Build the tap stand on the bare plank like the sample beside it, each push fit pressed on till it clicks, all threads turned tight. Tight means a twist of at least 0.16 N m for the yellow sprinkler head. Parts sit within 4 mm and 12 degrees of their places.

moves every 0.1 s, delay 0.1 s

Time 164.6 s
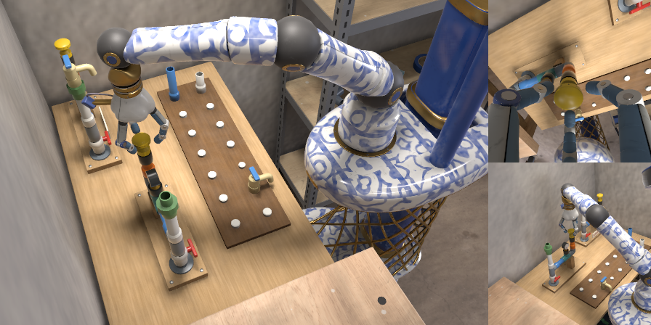C551 R440704435500600500529500596052t500466646i530517646m471517647e521634430

R499500501499442500500
R499500501500442500500e498497508
R499499500500442501500
R499499500499442501500
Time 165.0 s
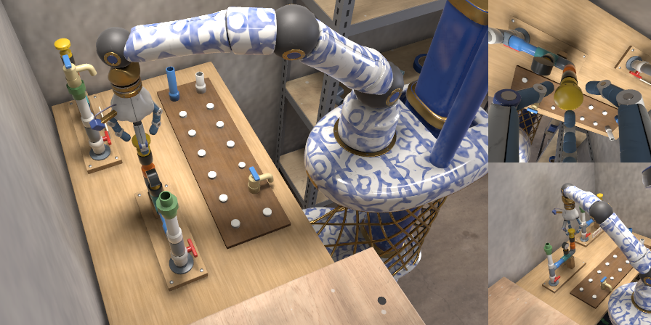C551 R440704435500600500439500580052t500466646i530517646m471517647e521632434

R499499500499442500500
R499500500500442500500
R499500499500442500500
R499500499500443500500
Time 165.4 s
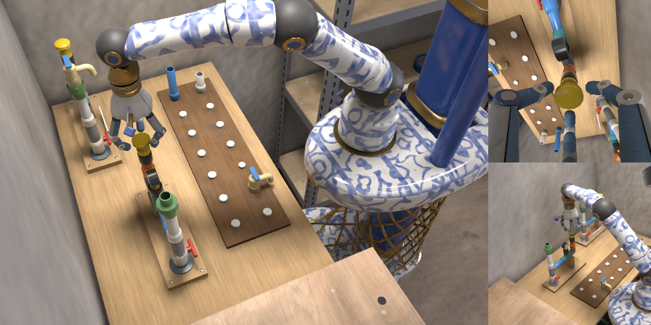C551 R439704435500600500400500508052t500466646i530517646m471517647e520630439

R499500499499442500500
R500499499499441500500
R500499499500442500500
R500499499500442501500e500499506
